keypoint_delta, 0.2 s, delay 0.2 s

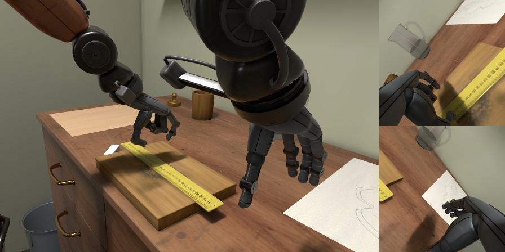R 104 163 274, 0 100 0, 78 0 63, 81, tips 12 -11 103, 18 90 104, 3 90 105, -11 90 102. L -59 219 511, 4 100 -4, -78 0 -62, 30, tips 13 -9 91, 13 -69 92, 6 -36 60, -8 -34 53. Camera 1112, 1 33 94, 100 -4 0

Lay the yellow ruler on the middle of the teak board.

R500500500i500500500 L443449554495500497502500503t500500500i501500500m500500501r500500502
